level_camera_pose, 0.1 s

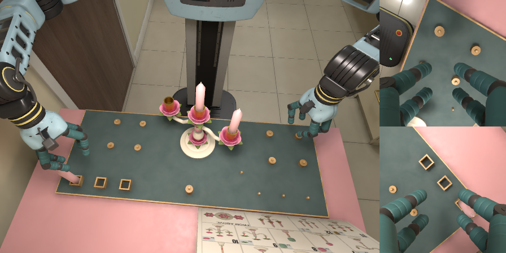R -291 520 208, 22 95 -21, -72 1 -70, 37, tips 18 -27 132, 19 27 131, -19 26 132, -19 -27 131. L 309 553 311, 0 100 0, 36 0 -93, 26, tips 19 21 131, 19 -21 131, -19 -21 131, -19 21 131. Base. Camera 696, -1 87 48, 100 1 0
R427630302522595479428501430037t500500500i500500500m500500500r500500500 L577638328500600500536500407026t500500500i500500500m500500500r500500500 B500500500

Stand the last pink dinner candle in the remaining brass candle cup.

R418634295523595480435500424037m500501499
